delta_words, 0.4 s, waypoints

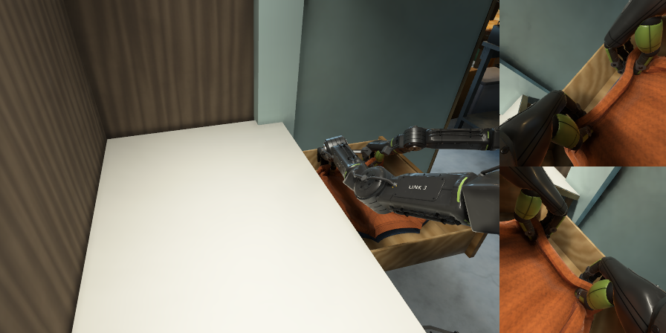R 451 751 1026, -7 99 11, -51 -13 85, 4, tips 17 41 123, 22 60 126, 5 60 126, -12 52 121, -29 58 111. L 296 752 1002, 2 99 12, -12 12 -98, 3, tips 20 -34 123, 21 -52 126, 3 -51 125, -12 -49 121, -28 -85 110. Base. Camera 800, -1 59 81, 100 1 0

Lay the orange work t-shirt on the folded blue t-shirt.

R up 1 away 5 tipaway 0 open 45t497470500i499515499m499515499r500524500l501518499 L up 2 away 5 open 41t495516502i499476499m501476500r499475501l500508499 B500500500
